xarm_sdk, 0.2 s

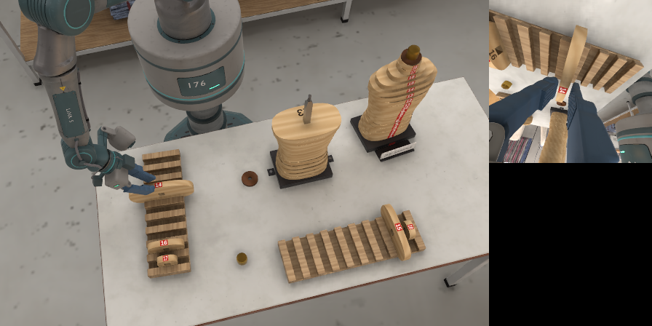R 403 -233 116, 7 50 -86, -99 14 0, 23. Base. Camera 1059 -86 1283, -47 10 -88, 29 96 -5
arm.set_servo_cartesian([403.0, -232.8, 115.9, 180.0, 30.6, -98.2])
arm.set_gripper_position(215)
base.move(0.0, 0.0, 0.0)

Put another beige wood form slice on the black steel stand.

arm.set_servo_cartesian([404.4, -227.6, 97.5, 180.1, 30.5, -98.2])
base.move(0.1, -0.2, 0.0)
